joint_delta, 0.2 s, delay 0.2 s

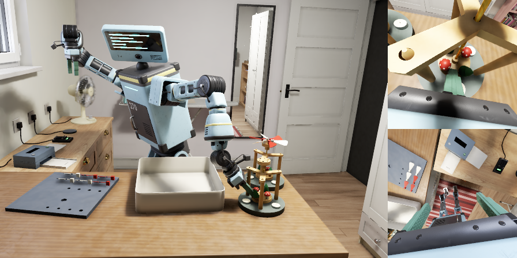R joints 138 28 -78 89 -61 115 -109, 412 -132 490, 0 0 -100, 0 -100 0, 110. L joints 26 111 -91 92 72 -41 -29, -52 790 55, -54 44 -72, 63 78 0, 0. Torso joints 474. Base. Camera 870 1632 666, -56 -78 -27, -82 58 3

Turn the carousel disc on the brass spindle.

R500499500500500500500500 L494507484532412525553501 B500500500
